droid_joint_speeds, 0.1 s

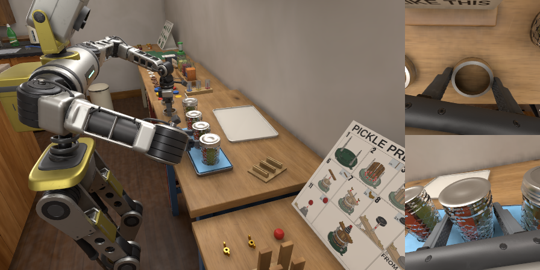R joints 73 19 -122 115 -21 -81 -67, 447 18 914, 90 35 -26, 36 -93 -1, 72. L joints 69 83 -89 116 -101 73 30, 340 376 875, 0 0 -100, -9 -100 0, 72. Torso joints 437. Base. Camera 333 -821 1413, 12 86 -50, 99 -16 -3

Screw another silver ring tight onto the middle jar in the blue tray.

[-0.01, -0.02, 0.00, -0.02, 0.01, 0.01, 0.00, 0.70, 0.00, 0.00, 0.00, -0.01, 0.01, 0.00, 0.00, 0.66, 0.000, 0.000, 0.000, 0.00]
